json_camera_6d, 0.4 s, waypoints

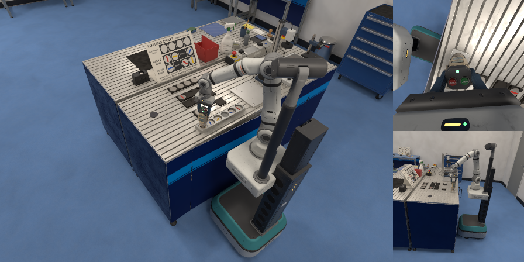R 45 -118 1531, -3 70 72, -89 -35 30, 54. Base. Camera 2071, 3 -69 -72
{"arm": {"position": [0.045, -0.118, 1.531], "rotation": [-0.463, 0.626, -0.628, -0.886, -0.352, 0.303], "gripper": 0.054}, "base": [0.000, 0.000, 0.000]}

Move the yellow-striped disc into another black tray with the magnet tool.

{"arm": {"position": [0.032, -0.184, 1.537], "rotation": [-0.313, 0.676, -0.667, -0.949, -0.251, 0.191], "gripper": 0.044}, "base": [0.000, 0.000, 0.000]}
